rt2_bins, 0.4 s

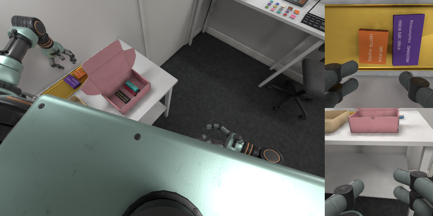R 279 -146 96, 24 90 -35, 97 -26 0, 35, tips 0 -26 146, 12 25 147, -12 25 147. L 425 704 118, 6 14 -99, -90 43 0, 48, tips 0 33 146, 12 -32 146, -12 -32 146. Base. Head 17 68. Camera 107 34 678, 36 10 -93, 29 -96 1

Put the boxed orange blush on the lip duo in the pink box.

0 128 127 129 128 128 128 185 128 128 128 128 128 128 128 128 128 136 125 99 128 128 128 128 128 134 128 128 123 128 128 122 128 128 128 128 128 128
